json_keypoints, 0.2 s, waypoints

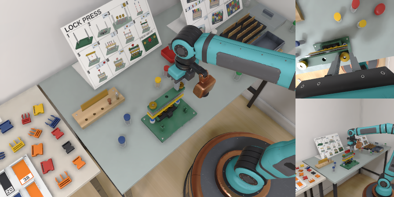R 469 -37 151, 0 0 -100, -36 -93 0, 29. Camera 304 525 949, 26 -47 -84, -88 -48 0
{"arm": {"points": [468.8, -37.3, 270.6, 477.3, -14.0, 150.6, 459.7, -60.2, 150.6]}}

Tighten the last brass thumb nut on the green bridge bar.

{"arm": {"points": [468.8, -37.4, 270.3, 471.6, -27.8, 150.3, 465.3, -46.8, 150.3]}}
